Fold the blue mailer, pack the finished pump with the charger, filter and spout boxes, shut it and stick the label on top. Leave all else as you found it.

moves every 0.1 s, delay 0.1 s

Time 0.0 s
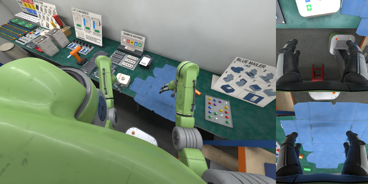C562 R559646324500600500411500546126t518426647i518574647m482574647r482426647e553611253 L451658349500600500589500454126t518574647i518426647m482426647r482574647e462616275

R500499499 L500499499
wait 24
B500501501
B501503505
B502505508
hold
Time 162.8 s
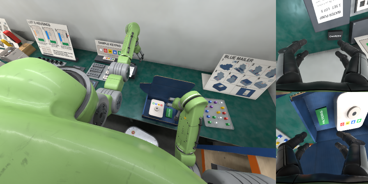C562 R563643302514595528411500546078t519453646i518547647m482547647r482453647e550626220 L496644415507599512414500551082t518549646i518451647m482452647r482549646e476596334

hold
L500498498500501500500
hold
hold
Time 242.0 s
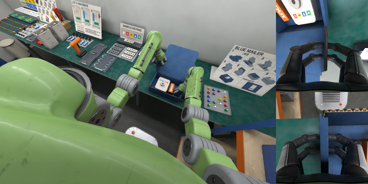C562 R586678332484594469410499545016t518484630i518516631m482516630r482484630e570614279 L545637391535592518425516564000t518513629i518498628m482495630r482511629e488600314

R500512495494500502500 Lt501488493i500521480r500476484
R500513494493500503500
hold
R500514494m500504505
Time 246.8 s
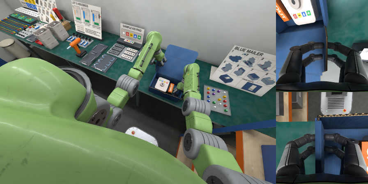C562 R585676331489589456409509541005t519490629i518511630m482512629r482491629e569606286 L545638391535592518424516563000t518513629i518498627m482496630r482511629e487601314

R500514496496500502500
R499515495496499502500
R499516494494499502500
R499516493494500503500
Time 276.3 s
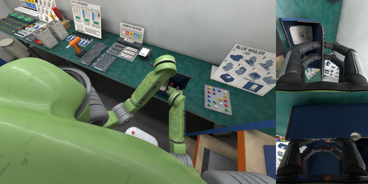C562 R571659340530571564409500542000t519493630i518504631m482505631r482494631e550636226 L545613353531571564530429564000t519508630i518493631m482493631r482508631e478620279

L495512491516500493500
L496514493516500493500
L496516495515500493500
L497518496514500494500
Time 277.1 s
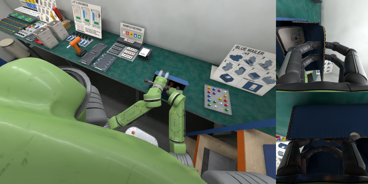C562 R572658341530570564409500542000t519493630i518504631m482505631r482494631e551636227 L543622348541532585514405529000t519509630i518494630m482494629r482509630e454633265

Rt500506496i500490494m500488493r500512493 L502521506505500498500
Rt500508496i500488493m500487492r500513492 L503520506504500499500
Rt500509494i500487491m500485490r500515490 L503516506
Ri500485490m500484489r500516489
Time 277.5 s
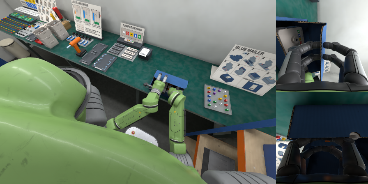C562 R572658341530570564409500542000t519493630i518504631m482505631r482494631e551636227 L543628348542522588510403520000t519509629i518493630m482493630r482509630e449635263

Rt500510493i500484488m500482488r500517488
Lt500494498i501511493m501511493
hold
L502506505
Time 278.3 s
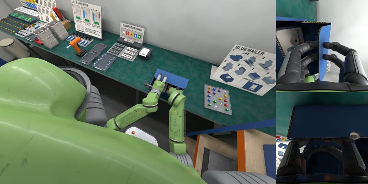C562 R572658341530571564409500542000t519493630i518504631m482505631r482494631e551636227 L544629350543521588509402519001t519509629i518491632m482491631r482509630e450635263

L506509511
L505509509i501514490m501515490r501489495
hold
Lt500496500i501515488m501516488r501489496
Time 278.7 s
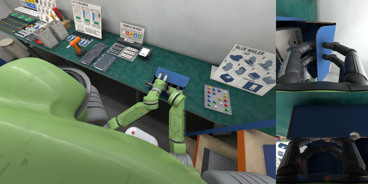C562 R572658341530571564409500542000t519493630i518504631m482505631r482494631e551636227 L546631354544521587510402519003t519509629i518490633m482490633r482509629e453636264

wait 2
L501507502t500498500i501509494m501509494r501494498
L501509501t500499500i500501500m500501500r500499500
L501511501t500501500i500499500m500499500r500501500
L501512502t500502500i500499499m500499499
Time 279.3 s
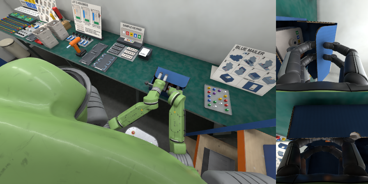C562 R572658340530571564409500542000t519493630i518504631m482505631r482494631e551636227 L546632354544521587510402519004t519509628i518489634m482489634r482510629e453636263

L501511501i500499499m500499499r500502501
L501511500t500503501i500498499m500498499r500503501
L501511501t500510503i500491498m500491498r500509502
L501510501t500515504i500488496m500488496r500513502
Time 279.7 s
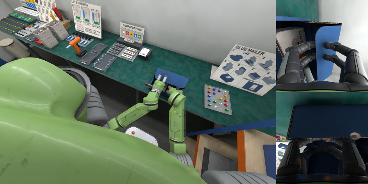C562 R572658340530571564409500542000t519493630i518504631m482505631r482494631e551636227 L546636353544522587510402520009t519511628i518486634m482486635r482512628e452636263

L501510501498500501500t500516504i500489495m500489495r500513502
L501510501496500502500t500512504i500496498m500496498r500509502
L500509501493500504500t500507502i500501500m500501500r500505501
L500508500490500505500t500508500i500501501m500502501r500501500
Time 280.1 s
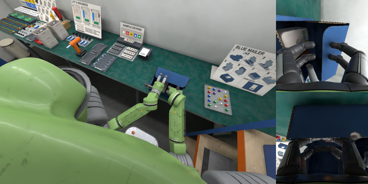C562 R572658340530571564409500542000t519493630i518504631m482505631r482494631e550636227 L546639353544525587511403522037t519528631i518475630m482475630r482526631e452636263

L500507500487499506500t500498498i500503500m500503500r500495499
L500506500485499508500t500490498i500502500
L500505499483500509500r500495500
L500504499484500508500t500498500r500499500
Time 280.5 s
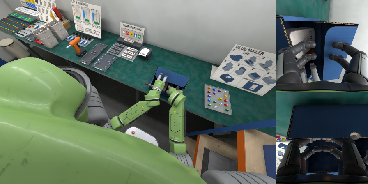C562 R572658340530571564409500542000t519493630i518504631m482505631r482494631e550636226 L546642353540542581519409538035t519529631i518478630m482478631r482526630e456635265

L500503500490500505500t500499499i500505498m500505498r500496499
L500502500t500496498i500509496m500509496r500493497
L500502500498500501500t500493498i500511495m500511495r500490496
Lt500494499i500507497m500507497r500491497
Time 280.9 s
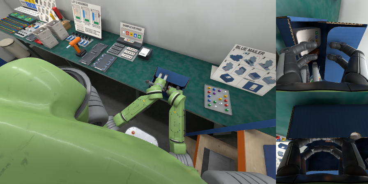C562 R572658340530571564409500542000t519493630i518504631m482505631r482494631e550636226 L545643353537556574525417550025t519523629i518482629m482482629r482521629e461633267

Lt500501503i500493504m500493504r500504503
R499498497 Lt500504504
R495489487500501500500 Lm500491504
R492478476500502500500 Lt500504503i500496501
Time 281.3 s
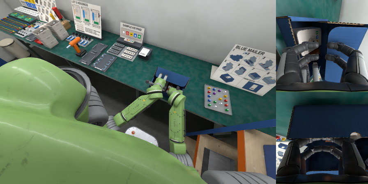C562 R572658340530571564409500542000t519493630i518504631m482505631r482494631e550636226 L545643353536557573526418551021t519520629i518482630m482482630r482519629e461633268

R501473465497502501500 Lt500503503
R513471459495502502500 L500499499
R522472458494501503500
R526473459493500503500
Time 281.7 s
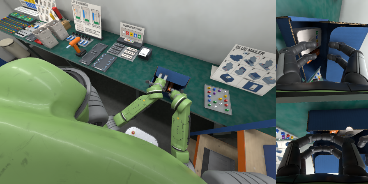C562 R573648326530574561411500545000t519493630i518504631m482505631r482494631e550634218 L545643353536557573526418551028t519523632i518479631m482479631r482522630e461633268

R528471464491500504500 Lt499500500
R530468473489501505500e501479517 Le500501500
R530466497486501506500 Lt500500499
R528464520484500507500t500509494i500486490m500485490r500515490
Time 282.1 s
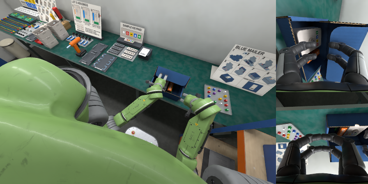C562 R584636311525582551411499545000t519493630i518504631m482505631r482494631e549628219 L545644353536557573526418551028t518523632i518478631m482479631r482522630e461634268

R526464532484500507500t500504497i500493495m500491495r500509495 Lt500499500
R522466534486500507500t500500499i500498498m500497498r500504498 Lt500499500
R511474538488501506500r500503498e524461558
R498485544490501504500t500500499i500498498e516469554 Le501502500
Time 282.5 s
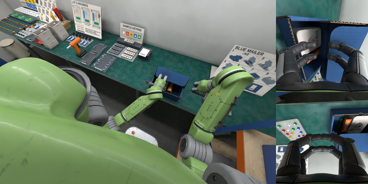C562 R595622321515594531410500545000t519493630i518504631m482505631r482494631e560609245 L545644352536557573526418551028t518522631i518478631m482479631r482522630e461634267

R486495549493500503500m500497497
R477503549496499502500
R473509548498500501500r500503498 Lt501500500
R473512546499500501500i500498499
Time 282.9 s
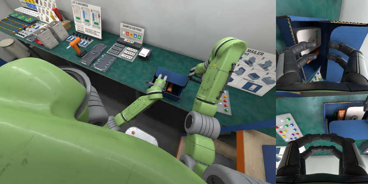C562 R590619341509598518411500545000t519492630i518505630m482506631r482494631e564598267 L545645352536557573526418551027t518522631i518478631m482479631r482522630e461635267

R480518532499500501500m500497498
R488524513r500502498
R494520501 Lt500500501
Rt500504498i500494496m500493496r500506496
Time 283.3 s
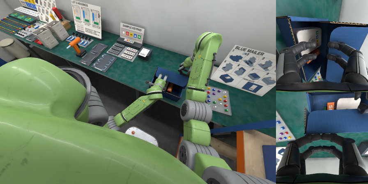C562 R582626355508599515411501545000t519492630i518505630m482506630r482494631e562599278 L545645352536558573526418551026t519521630i518478631m482479631r482521630e461635267

R499504498t500508495i500488492m500487492r500513492
Rt500510494i500485489m500484489r500516489
Rt500510494i500485490m500484489r500516489 Lt500502501
R499502498 L499501497498500501500r500501501
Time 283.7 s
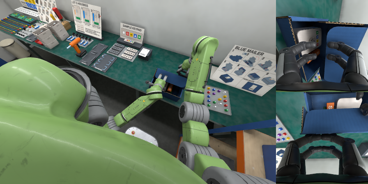C562 R581629355508598516411500545000t519493629i518504629m482506630r482494630e562602278 L545645352536557573526418551025t519520630i518478631m482479631r482521630e461635267

R498503495m500483489r500517489 L498503493494500503500t499503502
R497503494m500484490r500516490 L497504490492500504500
R497503494t500507497i500489494m500488494r500513494 L496504489492500504500
R497503494t500506497i500490495m500489494r500511494 L497505488492501504500
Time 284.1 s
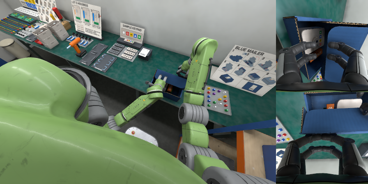C562 R581630354508598516411500545000t519493629i518504630m482505630r482494630e561603276 L544646349534563569528423557027t518522631i518478631m482479631r482522631e462634268

R497503494t500506498i500491496m500490495r500510495 L497505489492501504500
R496505492t500507496i500489494m500488493r500512493 L496508489492500504500t500500499
R495508489t500508495i500488492m500486491r500513491 L495511489492500504500
R494510488t500509494i500486490m500485490r500515490 L495514489492500504500
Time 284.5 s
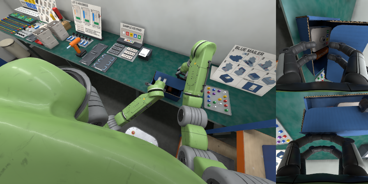C562 R579632351508598516411500545000t519493630i518504631m482506631r482494631e561605274 L542649345531572562533431565029t518523632i518478631m482479631r482522631e463633268

R494511488t500510493i500485489m500483489r500516489 L495515490494500503500t500499500
R495512489 L495515491494500503500
R495512490t500505496i500491494m500490493r500510493 L496516492493500503500
R496512491t500501499i500497498m500496498r500504498 L497514494493500503500
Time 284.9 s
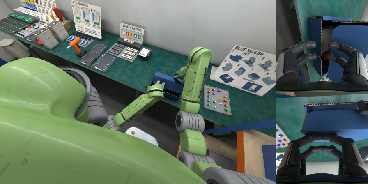C562 R577637346508598516411500545000t519493630i518504631m482505631r482494631e559610269 L540655340527579555536439571027t518522631i518478631m482479631r482522631e462632268

R497510493t500500499i500498498m500497498r500503498 L497511495494500503500
R497509494 L498507496494500503500t501500500
R497509494t500503498i500495496m500494495r500507495 L498502496495500503500
R498507495t500506497i500491494m500490493r500510493 L499499497497500502500
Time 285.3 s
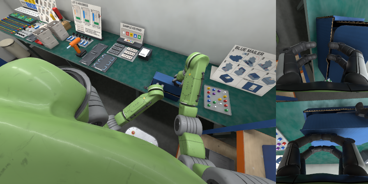C562 R576641344508598516411500545000t519492630i518505630m482506631r482494631e558614266 L539661338523585547538447576026t518521630i518478631m482479631r482522631e463632268

R499503497t500507496i500489493m500488492r500512492 L500498499t500502501
Rt500508496i500488493m500486492r500514492 L500498500499500500500
Rt500509495i500486491m500485490r500515490 Lr500500499
Rt499510494i500484490m500483489r500517489
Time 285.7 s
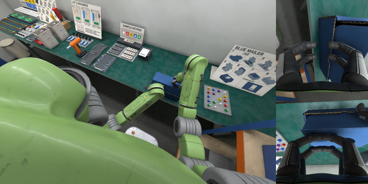C562 R575643343508598516411500545000t519493629i518504629m482506630r482494630e558615264 L538661337522587545539450577026t519520630i518478631m482479631r482522631e464631269

R499503498 Lt500503501
R498508497500499500500
R498512495t500510494 L493494493
R498514494 L483488483
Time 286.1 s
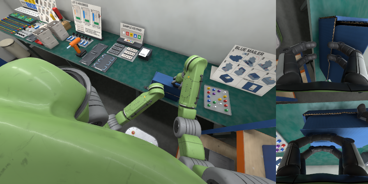C562 R575645342508598516410500545000t518493629i518504629m482505631r482494631e558616264 L538661337522587545539450578026t519520630i518478631m482479631r482522630e464631269

R497515495 L471481485
R497514495 L460475495t500499500
R498515495 L460477502
R499515496 L468482504
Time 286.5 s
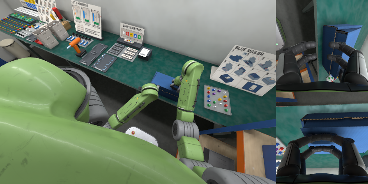C562 R574651340508598516410500544000t518494629i518504629m482505631r482494631e557620261 L526653332522587545539450577028t519523631i518478631m482479631r482522630e455629263

R499516497 L481489503
R499515498 L493496501
R500510498 L499499500
hold
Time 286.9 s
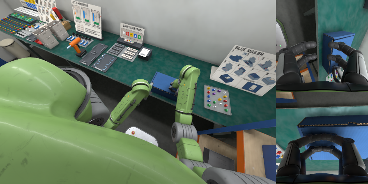C562 R574658339508598515410500544000t518494629i518504629m482505631r482494631e556624259 L517648333522587544539450578027t519522631i518478631m482479631r482522630e452627259

R505494499
R511483499
R518473499 L500499499
R521468499
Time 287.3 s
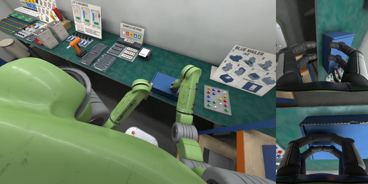C562 R576655339508598516410500544000t518494630i518504630m482505631r482494631e557623259 L517648334522587544539450578027t519522631i518478631m482479631r482522630e453627259

R519470500
R514478500
R508487499
Rt500509494i500486490
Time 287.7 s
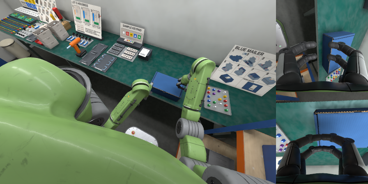C562 R584644339508598516410500544000t518494630i518504630m482505631r482494631e561616262 L517648334522587545539450578027t519522631i518478631m482479631r482522630e452627259

R500499499t500505497i500492495m500489494r500511494
Rt501500500i500498499m500496498r500504498
Rt500499500i500499499m500497498r500503498
Ri500499499
Rt500500499
Rm500497498r500503498 L500500499
hold
L500500500
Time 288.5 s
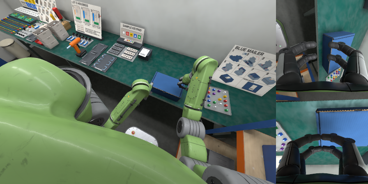C562 R585642339508598516410500544000t518491630i518505630m482506631r482494631e561615263 L517648334522587544539450578027t519522631i518478631m482479631r482522630e452627259

hold
hold
Rt500502499 L499500505498491493500t500499499i500501499m500501499
Rm500498498r500502498 L498500511495481486500t500497498i500504498m500504498r500497499
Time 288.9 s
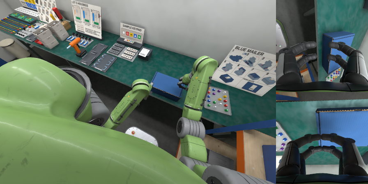C562 R585642339508598516410500544000t518491630i518505630m482506631r482494631e561615263 L518648334522587545537450578027t519522631i518478631m482479631r482522630e453628259

Ri500498499 L497500514494477484500t500498500i500501500m500501500r500498501
L497499515494477484500t500498499i500503499m500503499r500497499
L498499515494477484500t500496499i500506498m500506498r500494498
L498500514495476484500t500500501i500500501m500499501r500500501
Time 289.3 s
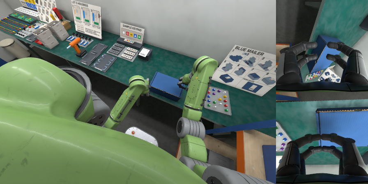C562 R585642339508598516410500544000t518492630i518505630m482506630r482493630e561615263 L517648341528585545496454589022t519519630i518481630m482481630r482519630e454628259

L498500514495476484500t500501501r500502501
L498499514495477483500i500496502
L497499515494477483500
L497500515494477484500
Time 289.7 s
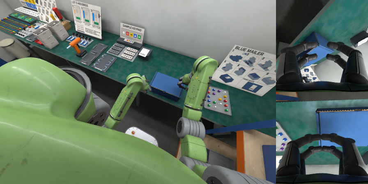C562 R584642339508598516410500544000t518492630i518505630m482506630r482493630e561615263 L516648348532581548454469583023t519519631i518481631m482480631r482520630e456628259

L498500514494477484500
L498500514494477484500
L498499515494477483500
L498499514494478483500
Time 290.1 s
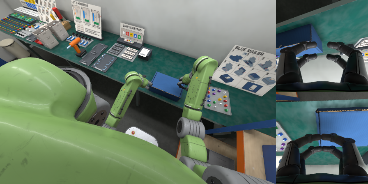C562 R584642339508598516410500544000t518492630i518505630m482506630r482493630e561615263 L515648355534578552422492563023t519519631i518480631m482480631r482520630e458628260

L497500514493478482500
L497500514492478482500
L498500515492479482500
L498500515492480481500
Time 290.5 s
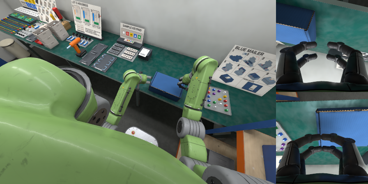C562 R584642339508598516410500544000t518492630i518505630m482506630r482493630e561615263 L514648362537575555408521533023t519519631i518480631m482480631r482520630e459628261

L498499514491480481500
L497499514491480481500
Rr500502499 L497500514491480481500
L498499515491480481500
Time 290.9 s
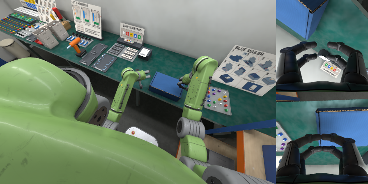C562 R584642339508598516410500544000t518492630i518505630m482506630r482493630e561615262 L513649369541571557414550499023t519519631i518480631m482480631r482520630e461628264

Rm500498499 L498499515492481481500
L498500514492481480500
L498500514491480481500
L498499514490480481500
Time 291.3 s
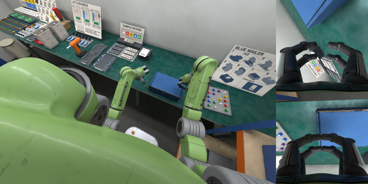C562 R584642339508598516410500544000t518492630i518505630m482506630r482493630e561615262 L513649376544567560437571468023t519519631i518480631m482480631r482520630e462628267

L497500514490481480500
L497500515490482480500
L498500515490482480500
L498499514490483480500
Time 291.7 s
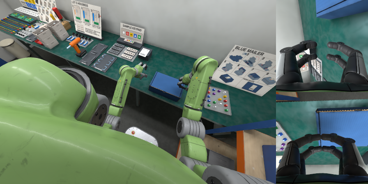C562 R584642339508598516410500544000t518492630i518505630m482506630r482493630e561615262 L512649383546563563473577442023t519519631i518480631m482480631r482520630e463628270

L498499514489483479500e502502511
L498500514488484479500
L497500514488484479500
L497499515489484479500
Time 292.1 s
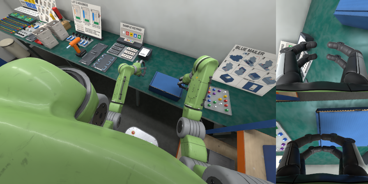C562 R584642339508598516410500544000t518492630i518505630m482506630r482493630e561615262 L511648390549559564513567427023t519519631i518480631m482480631r482520630e464627275

Rm500499499 L498499515489485479500
Ri500497499 L498499514489485478500
L498500514488484478500
L498500514488484479500
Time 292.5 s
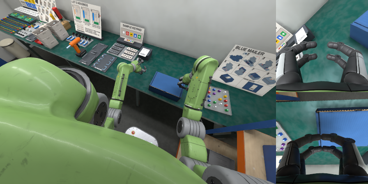C562 R584642339508598516410500544000t518492630i518505630m482507630r482493630e561615262 L510648397553554566550543425023t519519631i518480631m482480631r482520630e464627279

Rm500498499 L498500514488485479500
L498499514488485479500
Ri500498499 L498499514488485478500
L498499515488486478500
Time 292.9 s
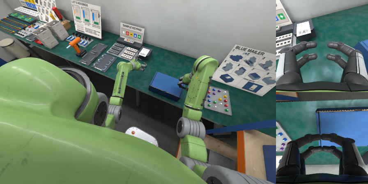C562 R584642339508598516410500544000t518492630i518504630m482507630r482493630e561615262 L510648403554549569576508435023t519519631i518480631m482480631r482520630e465625284

L497500514487487478500
L497499514486488478500
L498499514486488478500
L498500515486488478500
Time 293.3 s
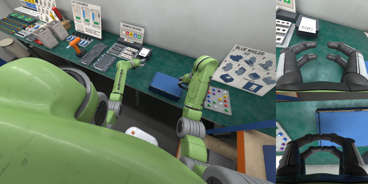C562 R584642339508598516410500544000t518492630i518504630m482507630r482493630e561615262 L509648410556545570583468453023t519519631i518480631m482480631r482520630e465624289

L498500515486489477500
L498499514486489477500
Rm500497499 L498499514486489477500
L498499514487489477500
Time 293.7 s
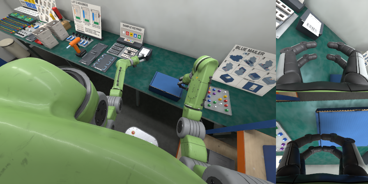C562 R584642339508598516410500544000t518492630i518504630m482507630r482493630e561615262 L508649417559540570571433478023t519519631i518480631m482480631r482520630e465622295

L498499514487489478500
L498500514486490478500
L498500514486490477500
L498499514486489477500
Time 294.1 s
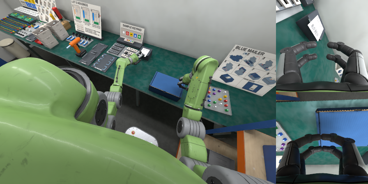C562 R584642339508598516410500544000t518492630i518504630m482506630r482493630e561615262 L507649424561534572544410504023t519519631i518480631m482480631r482520630e465620302

L498499512487490479500
L499499511489491482500
L499499506493495490500
hold
